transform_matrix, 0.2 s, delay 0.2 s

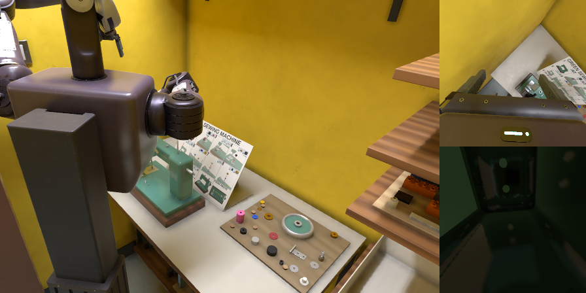R 433 80 74, 1 0 -100, -65 -76 0, 51. L 601 216 554, 38 -1 -92, -1 -100 1, 110. Base. Camera -601 -372 822, 87 7 -48, 10 -99 6
right matrix: 0.758 -0.652 0.006 0.433 -0.652 -0.758 -0.003 0.080 0.006 -0.002 -1.000 0.074; gripper: 0.051
left matrix: 0.924 -0.005 0.383 0.601 -0.001 -1.000 -0.011 0.216 0.383 0.010 -0.924 0.554; gripper: 0.110
base: 0.000 0.000 0.000

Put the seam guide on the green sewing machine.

right matrix: 0.758 -0.652 0.003 0.434 -0.652 -0.758 -0.005 0.079 0.006 0.002 -1.000 0.074; gripper: 0.067
left matrix: 0.924 -0.005 0.382 0.601 -0.001 -1.000 -0.011 0.216 0.382 0.010 -0.924 0.553
